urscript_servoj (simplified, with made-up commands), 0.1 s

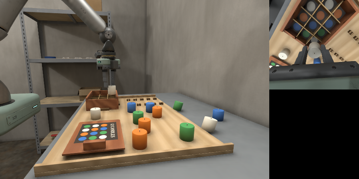R joints -41 24 -27 115 15 44 51, 467 142 924, 0 0 -100, 71 71 0, 37. Torso joints 495. Base. Camera 472 -553 1013, 16 97 -16, 99 -17 -1
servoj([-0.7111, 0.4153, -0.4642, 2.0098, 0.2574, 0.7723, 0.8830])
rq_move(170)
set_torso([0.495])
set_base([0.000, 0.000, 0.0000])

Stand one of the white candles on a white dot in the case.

servoj([-0.7054, 0.4290, -0.4581, 2.0137, 0.2667, 0.7562, 0.8745])
rq_move(193)
